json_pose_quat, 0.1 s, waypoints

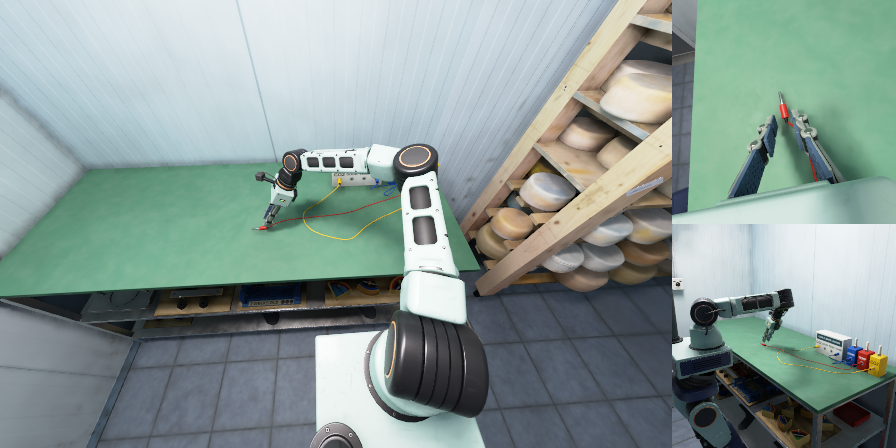R 551 350 60, -6 51 -86, 99 10 -1, 27. Base. Head -4 52. Camera -5 130 717, 61 -4 -79, -7 -100 0
{"arm": {"position": [0.551, 0.350, 0.060], "rotation": [0.201, -0.647, -0.715, -0.174], "gripper": 0.027}, "base": [0.000, 0.000, 0.000], "head": [-0.069, 0.907]}

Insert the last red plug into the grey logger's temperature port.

{"arm": {"position": [0.552, 0.360, 0.035], "rotation": [0.200, -0.649, -0.712, -0.177]}, "head": [-0.064, 0.908]}
